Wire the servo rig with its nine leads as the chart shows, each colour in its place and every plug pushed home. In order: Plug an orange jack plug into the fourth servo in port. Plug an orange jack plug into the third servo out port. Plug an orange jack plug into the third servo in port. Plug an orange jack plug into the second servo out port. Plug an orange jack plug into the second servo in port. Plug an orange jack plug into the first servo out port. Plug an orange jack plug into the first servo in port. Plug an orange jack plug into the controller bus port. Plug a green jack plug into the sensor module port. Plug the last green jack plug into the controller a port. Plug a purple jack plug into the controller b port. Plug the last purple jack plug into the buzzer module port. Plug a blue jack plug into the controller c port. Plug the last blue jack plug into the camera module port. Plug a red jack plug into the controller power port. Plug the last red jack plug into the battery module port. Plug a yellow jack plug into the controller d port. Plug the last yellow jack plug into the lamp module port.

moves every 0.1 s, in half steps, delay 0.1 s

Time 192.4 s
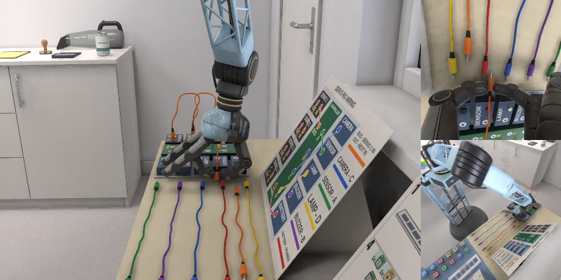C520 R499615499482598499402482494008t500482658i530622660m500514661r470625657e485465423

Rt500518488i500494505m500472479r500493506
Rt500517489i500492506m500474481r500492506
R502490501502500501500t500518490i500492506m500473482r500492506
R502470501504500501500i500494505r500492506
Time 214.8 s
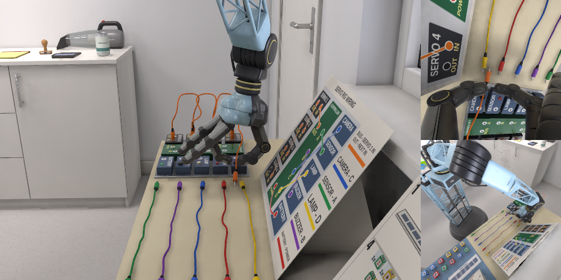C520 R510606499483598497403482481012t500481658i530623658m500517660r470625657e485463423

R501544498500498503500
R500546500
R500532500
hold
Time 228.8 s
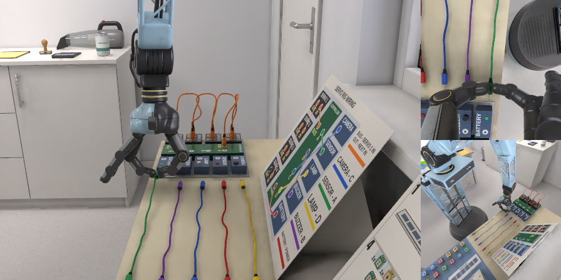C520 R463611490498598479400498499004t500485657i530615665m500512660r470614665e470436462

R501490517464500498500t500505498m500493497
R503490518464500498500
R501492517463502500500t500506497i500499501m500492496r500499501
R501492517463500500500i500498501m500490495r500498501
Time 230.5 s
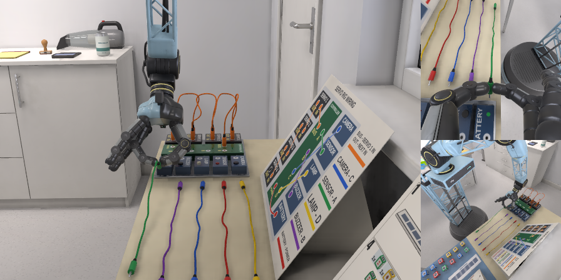C520 R464606496498576436400497500003t500485658i530607670m500512660r470612667e465451486

Rt500513492i500498501m500480488r500495503
Ri500498501m500480487r500495503
Rt500514491i500498501m500479486r500497502
Ri500503498r500504497
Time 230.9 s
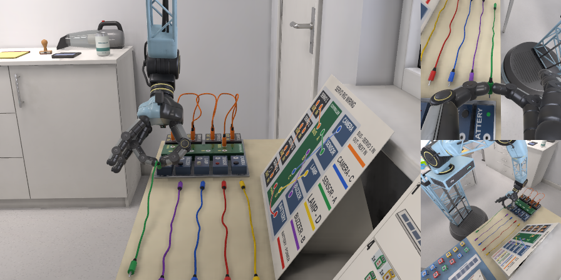C520 R464606496498576436400497500003t500485658i530605671m500512660r470606671e465451486

Ri500515489r500517488
Ri500517488
Ri500514490r500515488
Ri500508494
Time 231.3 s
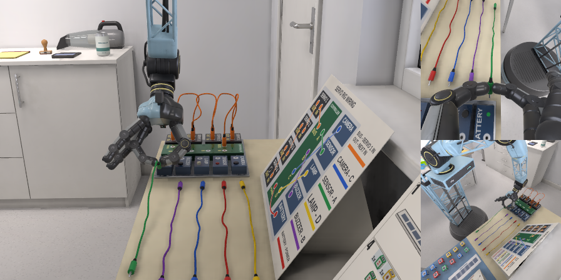C520 R464606496498576436400497500003t500485658i530618662m500512660r470621660e465451486

Ri500506495
Rr500503497
hold
hold
hold
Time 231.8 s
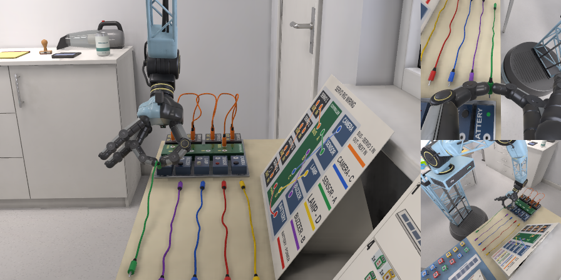C520 R464606496498576436400497500003t500485658i530625656m500512660r470624658e465451486

R499510513497500500500
R499516526
R499512528508500499500
R499498520521500500500
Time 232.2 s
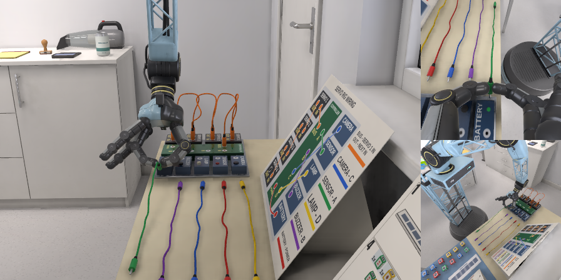C520 R463608499498576435400497500003t500485658i530626656m500512660r470624658e465454488

R500492518533500499500
R499490523541500499500
R499490526544500498500
R500492518544502498500
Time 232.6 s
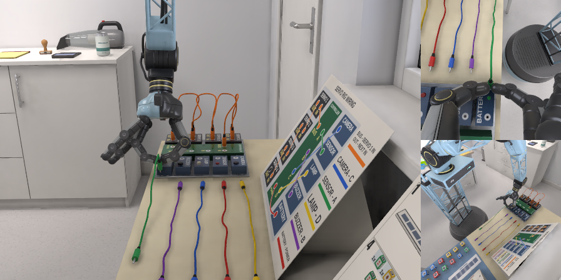C520 R463607504499589454400499500002t500486658i530626656m500511660r470624658e466446481

R500496516540500500500
R501494514534500500500
R499478507
R504456501
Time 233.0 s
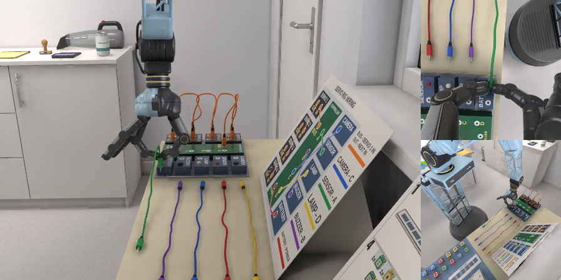C520 R463606507499598478400500500002t500486658i530626656m500511660r470624658e467437470

R517434504496492502500
R542426513489482501500
R571450528490470499500
R598480540494458500500
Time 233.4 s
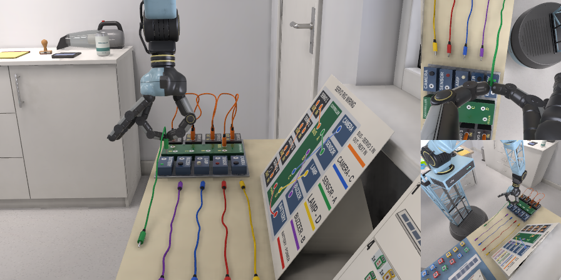C520 R469593509502597475400499491002t500486658i530626656m500511660r470624658e465429465

R614498543497452500500
R614504543498452499500
R590520536501460498500
R567538527501472498500
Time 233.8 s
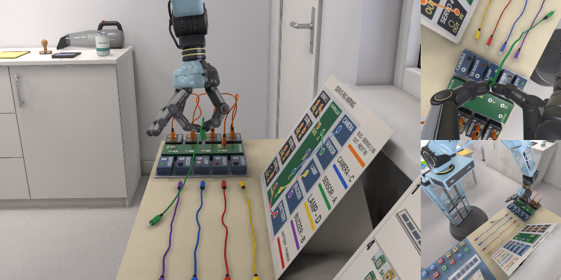C520 R492592518509596475409498459002t500486658i530626656m500511660r470624658e469436463

R536548513500484497500
R512546505
R499530502
R500510500501500498500
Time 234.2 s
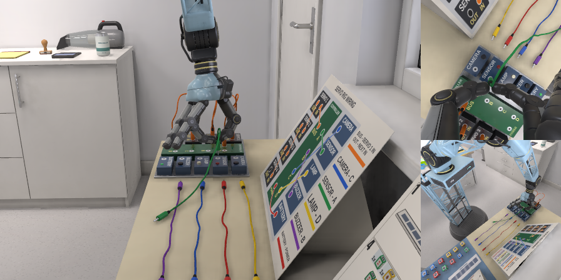C520 R498601521512596476413498450002t500486659i530626656m500511660r470624658e472445466

hold
hold
hold
hold
R499502502503500500500
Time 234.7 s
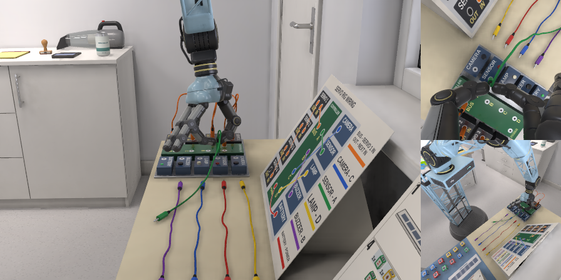C520 R499602521512596477413499450003t500485659i530626656m500511660r470624658e473446466

R496504502506500500500
R496506502507500498500
R497508500
R500508500
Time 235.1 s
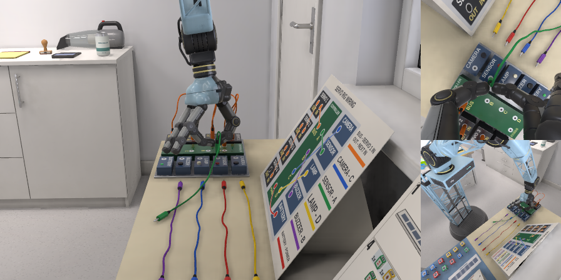C520 R498603521513597480413502450003t500485659i530626656m500512660r470624658e473446466

R500508500
R500506500
hold
hold
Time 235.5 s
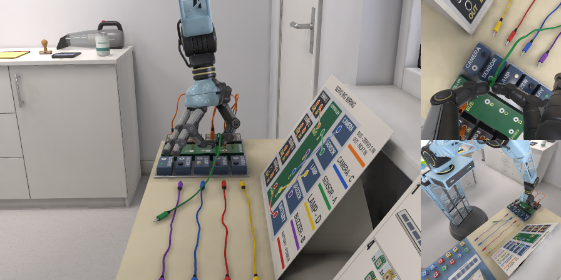C520 R498604521513597480413502450003t500485659i530626656m500512660r470624658e473446466

hold
Rt500507496m500489494r500502498
Rt500500501m500499500r500501500
Rt500499500m500501500
hold
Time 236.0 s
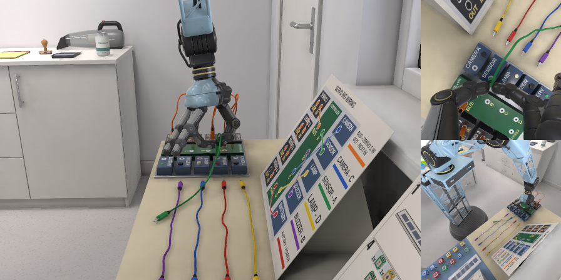C520 R498604521513597480413502450002t500485659i530626656m500511660r470624658e473446466

Rt500497499m500504500
Rt500495499i500499501m500506500
Rt500496499
Rm500503500
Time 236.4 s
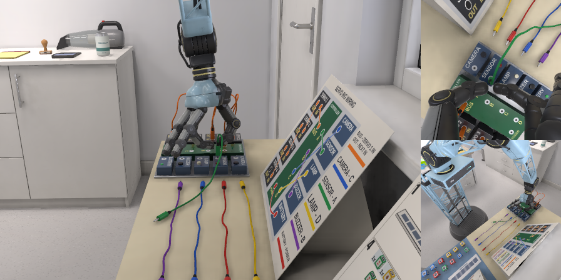C520 R498604521513597480413502450010t500482658i530625656m500515660r470624657e473447466

hold
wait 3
R502498491500500503500
R503494484501500508500
R504494480501500511500
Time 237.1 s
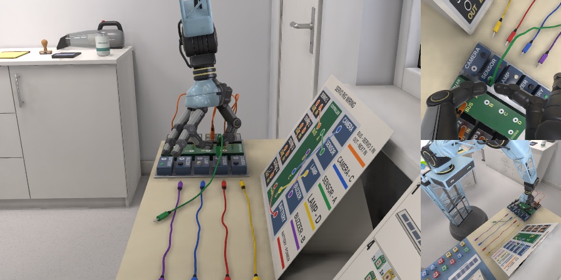C520 R498604520512597480413500450013t500481658i530625657m500517660r470624657e473447465

R504494483501500508500
R502496491500500506500
R501498496
hold
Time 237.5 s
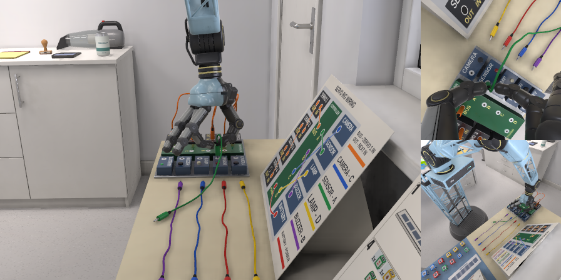C520 R499603517506598481413496450013t500481658i530625657m500517660r470624657e475447459

hold
Rt500503500m500498500
Rt500506500m500495500
Rm500495500
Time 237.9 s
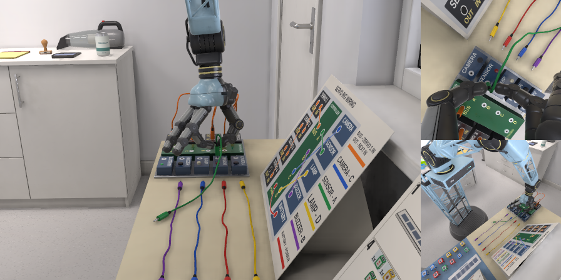C520 R499603517506598481413496450011t500481658i530625657m500516660r470624657e475447459

Rt500499500m500495500
Rt500499500m500499500
Rt500506496i500497503m500489493r500497503
Rt500514492i500493506m500480486r500495504
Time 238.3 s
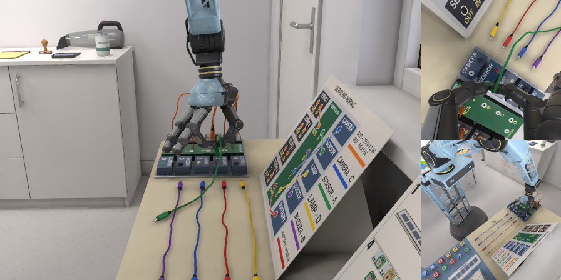C520 R499603517506598481413496450005t500483658i530624657m500511660r470624657e475447459

Rt500520487i500493506m500472479r500493506
Ri500492506r500492506
Ri500492506r500492506
Rt500520487i500492506m500472479r500492506
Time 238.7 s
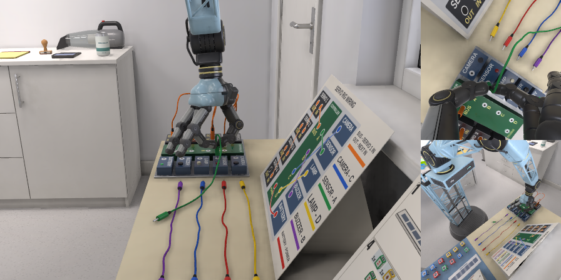C520 R499603517506598481413496450004t500484658i530617664m500511660r470616663e475447459

Ri500492505r500492505
Ri500492505r500492505
Ri500508494m500471479r500508494
Ri500516488r500515489
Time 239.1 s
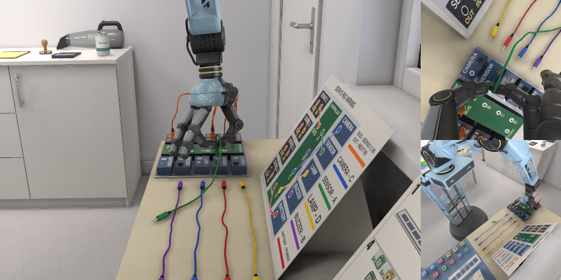C520 R499603518506598481413496450004t500484658i530607670m500511660r470607669e475447459

Ri500516488
Ri500511491r500510492
Rr500506495
hold
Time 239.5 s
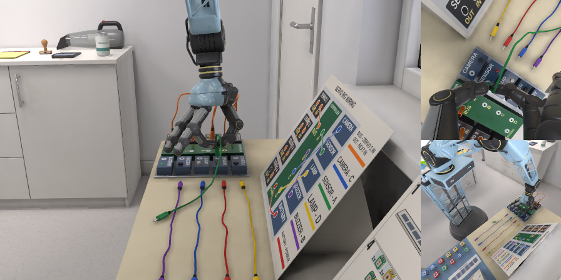C520 R499603517506598481413496450004t500484658i530625657m500511660r470624658e475447459

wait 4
R499502502
R499502504
R500504506
R500506506
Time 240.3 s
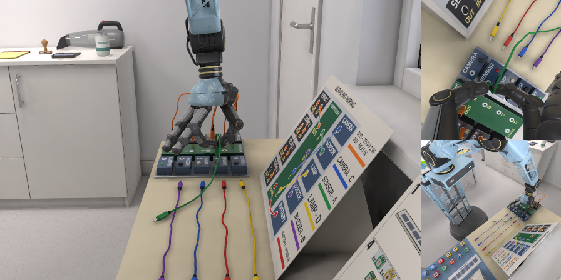C520 R499603518506598481413496450003t500484659i530626655m500511660r470626656e475447459

R499510504
R500512503
R500514500
R498518499
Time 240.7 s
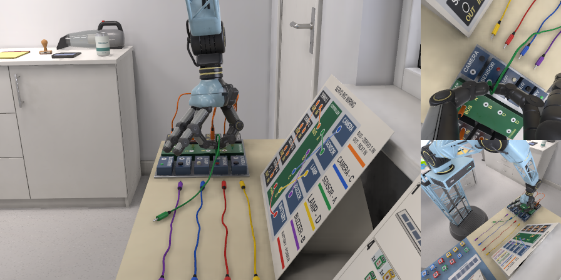C520 R499604519506598481413496450003t500484659i530626655m500511660r470626656e476449460

R497520500
R497520500
R497516500
hold
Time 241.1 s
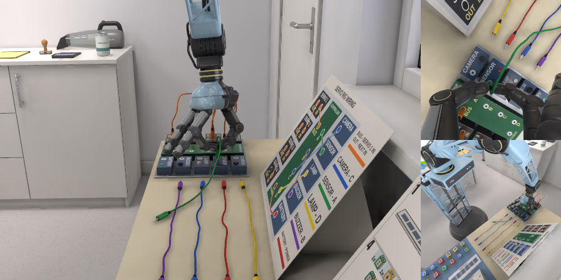C520 R499605519506598481413496450003t500484658i530626655m500511660r470626656e476450461

hold
R497514500t500499499i500498501m500504500r500499501
R497512500t500496499m500508500
R497508500t500495499i500499501m500509500
R497502500m500508502
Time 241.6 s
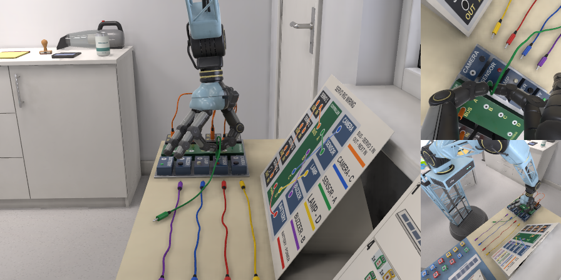C520 R499606519506598481413496450006t500484657i530624657m500513659r470625656e476450461

R498494499t500497501m500502501
R501488498t500500501m500498501
R501474498m500497500
R500456494
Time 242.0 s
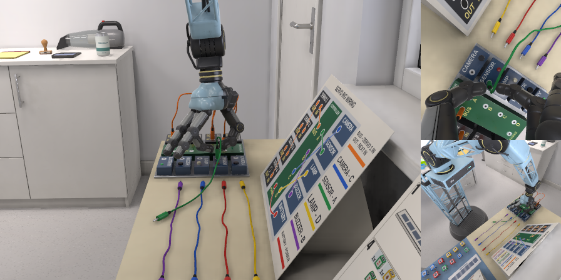C520 R499605519506598481413496450016t500479658i530625657m500519660r470625656e476450461

R500430482t500501500
R499414467500504500500
R490416444503518500500
R476434424506532502500
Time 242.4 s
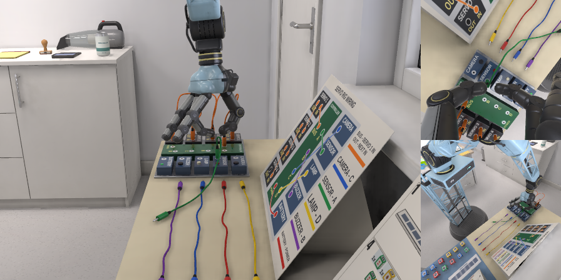C520 R499592515507598481413496451013t500480658i530625657m500517660r470625657e473439455

R462468403509550502500
R451498391511566502500
R444514388513572503500
R444514385513572501500
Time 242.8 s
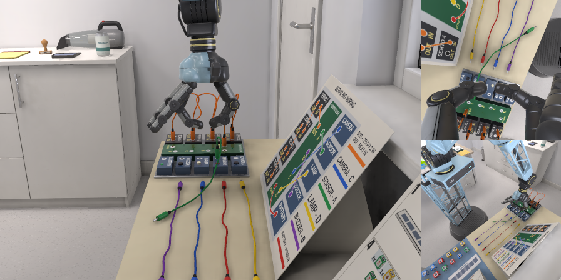C520 R491584496501599486402498483013t500480658i530625657m500517660r470625657e468425440

R444514385514572499500
R444516388513572498500
R450520396510564498500
R454526407508556497500
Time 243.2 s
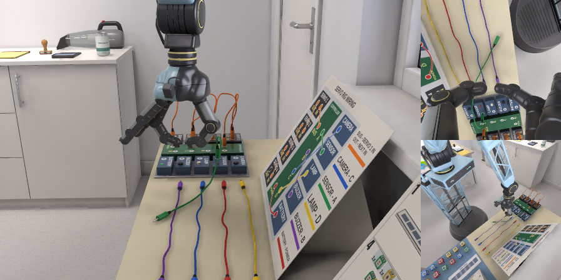C520 R479588473497600496406499535013t500480658i530625657m500517660r470625657e463415430

R465532430505542497500
R481540457504522498500
R493548475500510500500
R494552479500506500500
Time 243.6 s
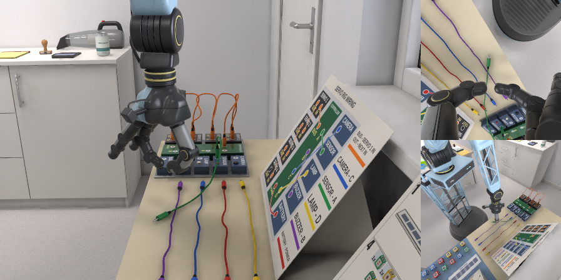C520 R471595459499600502422498562013t500480658i530625657m500517660r470625657e460412437

R496550486
R498546490498500499500
R502530494
hold
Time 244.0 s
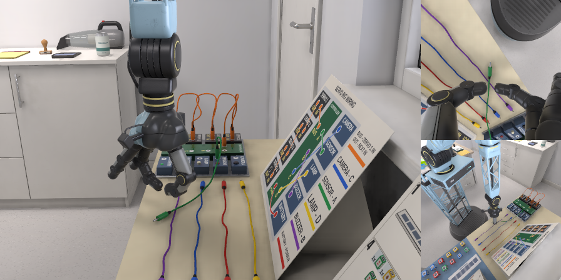C520 R470606455498600503424497565013t500480658i530625657m500517660r470625657e463421453

hold
hold
hold
hold
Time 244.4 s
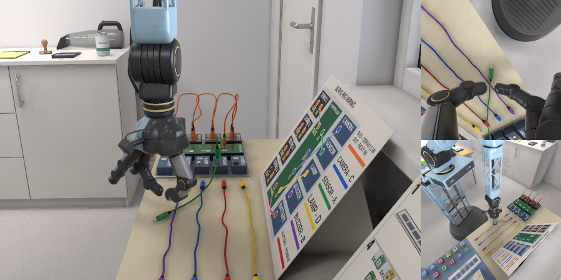C520 R471607455499600502424498565013t500480658i530625657m500517660r470625657e463422457

R497518497e499520541
R496538499500502500500
R494550500
R497548497
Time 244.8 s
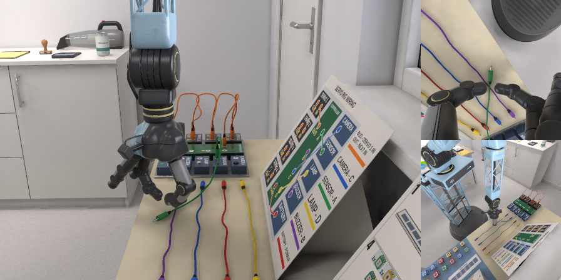C520 R470611455498600502424497565013t500480658i530625657m500517660r470625657e464427463

R497538497
R499524502500500500500
R500510500
hold
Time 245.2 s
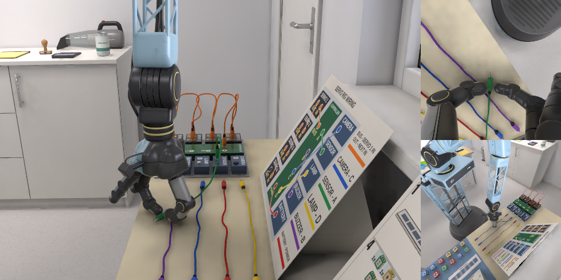C520 R469619454498600502424497566013t500481657i530625657m500517660r470625657e465435471

hold
hold
Rt500499502
Rt500502502m500496500
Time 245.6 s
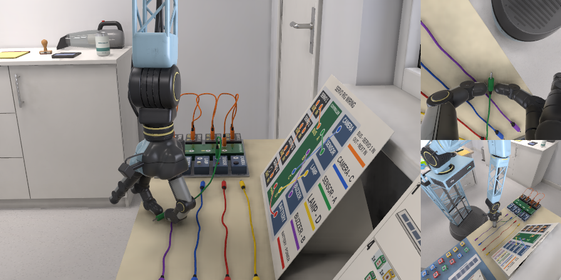C520 R470619454499600502425498566012t500481657i530625657m500517660r470625657e465436472

Rt500503501m500495500
Rt500500501m500495500
Rt500498501m500495500
Rt500499500m500499499
